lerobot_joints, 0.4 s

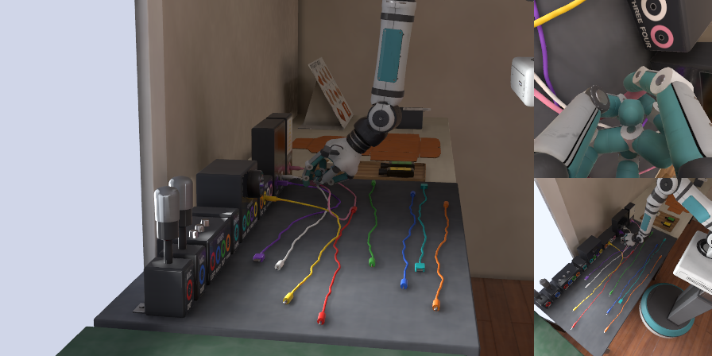R joints -1 57 117 12 -39 70, 632 -21 59, 69 -12 -71, 6 -97 22, 18, tips 0 14 125, 15 -6 146, 10 16 146, 15 -11 103, 22 8 80. Torso joints 813. Base. Camera 360 1984 519, 19 -96 -21, -98 -19 0
{"j1.pos": -1.2, "j2.pos": 57.4, "j3.pos": 116.9, "j4.pos": 12.3, "j5.pos": -39.0, "j6.pos": 69.9, "grip.pos": 11, "thumb_x.pos": 0.0, "thumb_y.pos": 13.5, "thumb_z.pos": 124.8, "index_x.pos": 15.1, "index_y.pos": -5.7, "index_z.pos": 145.9, "middle_x.pos": 10.3, "middle_y.pos": 15.8, "middle_z.pos": 146.1, "ring_x.pos": 14.7, "ring_y.pos": -10.7, "ring_z.pos": 103.4, "little_x.pos": 22.4, "little_y.pos": 7.8, "little_z.pos": 79.7, "t1.pos": 812.7, "forward.pos": 0.0, "left.pos": 0.0, "turn_left.pos": 0.0}

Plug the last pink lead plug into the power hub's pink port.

{"j1.pos": 2.8, "j2.pos": 60.7, "j3.pos": 109.5, "j4.pos": -3.2, "j5.pos": -33.9, "j6.pos": 72.5, "grip.pos": 16, "thumb_x.pos": 0.0, "thumb_y.pos": 28.2, "thumb_z.pos": 99.7, "index_x.pos": 6.1, "index_y.pos": 9.1, "index_z.pos": 138.1, "middle_x.pos": 12.6, "middle_y.pos": -1.3, "middle_z.pos": 138.7, "ring_x.pos": 12.8, "ring_y.pos": -17.3, "ring_z.pos": 93.7, "little_x.pos": 19.4, "little_y.pos": 5.8, "little_z.pos": 93.1, "t1.pos": 812.7, "forward.pos": 0.0, "left.pos": 0.0, "turn_left.pos": 0.0}
